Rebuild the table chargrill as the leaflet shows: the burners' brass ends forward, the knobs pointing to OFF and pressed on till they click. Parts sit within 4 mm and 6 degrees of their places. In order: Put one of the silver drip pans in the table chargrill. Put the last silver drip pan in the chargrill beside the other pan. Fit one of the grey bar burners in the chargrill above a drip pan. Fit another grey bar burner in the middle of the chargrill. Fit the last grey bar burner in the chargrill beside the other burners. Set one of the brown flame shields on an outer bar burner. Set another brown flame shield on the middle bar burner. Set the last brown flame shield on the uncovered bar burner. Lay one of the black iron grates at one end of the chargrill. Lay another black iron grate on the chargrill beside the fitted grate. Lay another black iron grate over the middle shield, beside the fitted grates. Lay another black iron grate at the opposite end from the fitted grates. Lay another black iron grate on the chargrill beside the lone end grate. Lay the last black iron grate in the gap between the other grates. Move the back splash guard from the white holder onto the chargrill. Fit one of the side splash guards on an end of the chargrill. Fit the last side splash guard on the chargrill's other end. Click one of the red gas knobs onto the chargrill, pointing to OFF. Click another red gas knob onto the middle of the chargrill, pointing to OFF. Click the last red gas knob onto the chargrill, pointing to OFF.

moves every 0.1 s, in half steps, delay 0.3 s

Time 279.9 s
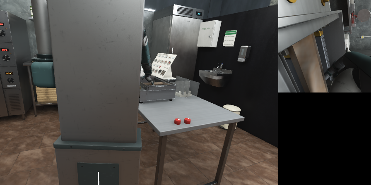C516 R532576587557579523463500593033t515513624i515577625m506545562e495478483

hold
R500500500t500516498i501484498
Rt501500500i500499500
Rt500498500i500502500
Rt500496500i500504500
Rt500496500i500504500m500499503
Rt500498500i500504500m500499506
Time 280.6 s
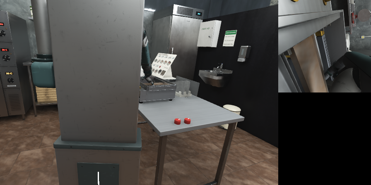C516 R532577587557579523463500593034t515512624i515578626m506545562e495479483

Rt500501500i500501500
Rm500500506
Rt500502500m500500506
Rm500500505
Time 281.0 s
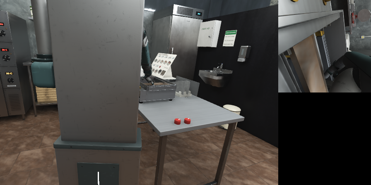C516 R532577587557579523463500593040t515508624i515583625m506544565e495479483

Rm500500503
R500490500
R500470500
R498448502i500501500
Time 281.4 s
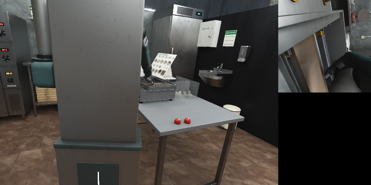C516 R532577587557579523463500593038t515510624i515583626m506544573e495479483

R494432503500498500500
R485428508t500497500i500503500
R474436515500496500500
R474448519500494500500t500496500i500503500
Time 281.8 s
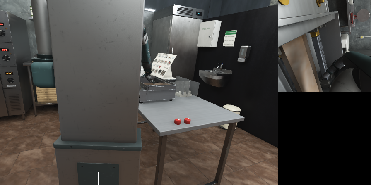C516 R532571587557579523463500593038t515510624i515583626m506544574e495474482

R478462516
R487476509500498500500
R494490503i500501500
hold
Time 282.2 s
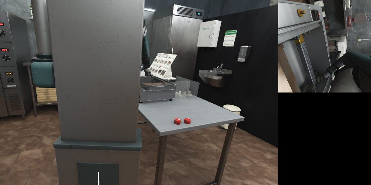C516 R527557590556579525460500592042t515508624i515586626m506544574e492465481

hold
hold
B497500504
B486500517
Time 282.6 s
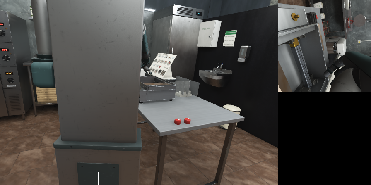C516 R525554591556579525459500591045t515506624i515588626m506544574e492463481

B472499536
R497494494 B460498553
R494494495 B454497561
B452497562
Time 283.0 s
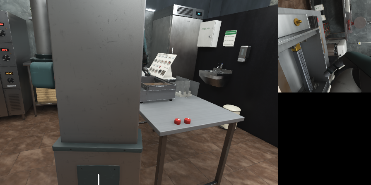C516 R519555590555579527456500590045t515506624i515588626m506544574e490464479

B455498557
R502500500500500500500 B463498546
R502500500 B475499532
B489500515
